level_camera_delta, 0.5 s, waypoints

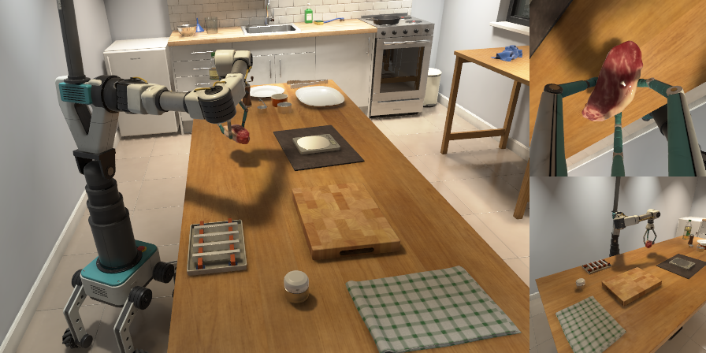R -163 649 1614, 1 100 0, -87 1 -50, 68, tips 0 -44 201, 33 21 201, -33 20 202. Base. Camera 783, -2 47 88, 100 4 0

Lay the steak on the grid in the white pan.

R490499497500499501485t500508499i491493499m509494499 B500500500
